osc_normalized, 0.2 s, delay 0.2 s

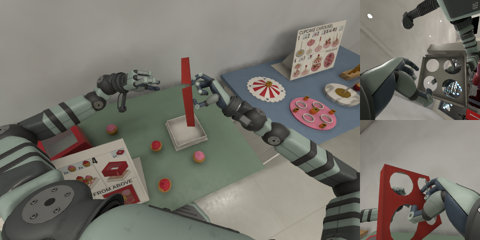R 431 63 358, -27 96 -12, 76 28 59, 25, tips 13 13 91, 14 65 91, 5 37 56, -9 35 50. L 431 161 362, 28 -95 -16, 48 28 -83, 37, tips 13 -5 95, 13 -74 96, 5 -36 62, -9 -34 55. Base. Head 14 55. Camera 124 19 657, 56 14 -82, 24 -97 0

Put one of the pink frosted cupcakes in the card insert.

[0.059, 0.014, -0.161, -0.182, -0.102, 0.063, 0.75, 0.000, 0.000, 0.000, 0.000, 0.000, 0.000, 0.000, 0.000, 0.000, 0.000, 0.000, 0.000, 0.051, 0.194, -0.125, 0.188, 0.115, 0.057, 0.07, 0.000, 0.000, 0.000, 0.000, 0.000, 0.000, 0.000, 0.000, 0.000, 0.000, 0.000, 0.000, 0.000, 0.000, 0.000, 0.000, 0.000]
